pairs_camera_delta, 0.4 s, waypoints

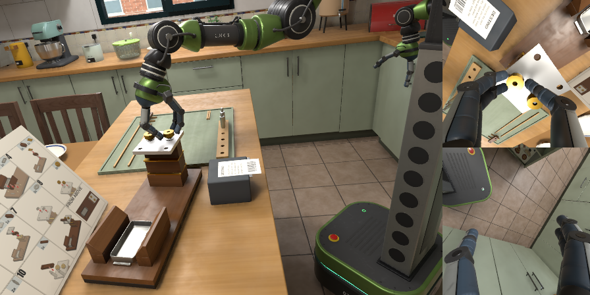R 730 -315 1322, -14 66 74, -58 -66 47, 126, tips 0 -75 146, 12 74 147, -12 74 147. L -143 -44 822, 21 83 52, -81 45 -38, 27, tips 0 23 145, 12 -22 147, -12 -20 146. Base. Camera 1386, -11 -87 -47

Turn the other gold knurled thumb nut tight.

R: position x=+0 y=+0 z=+0 rotation rx=+0.0 ry=+0.0 rz=+0.1 index index_x=+0 index_y=+0 index_z=+0 middle middle_x=+0 middle_y=+0 middle_z=+0 | L: position x=+1 y=-5 z=-2 rotation rx=-4.2 ry=-30.4 rz=-16.7 grip=+2 thumb thumb_x=+0 thumb_y=+0 thumb_z=+0 index index_x=+0 index_y=+0 index_z=+0 middle middle_x=+0 middle_y=-2 middle_z=+0 | base forward=+0 left=+0 turn_left=+0.0
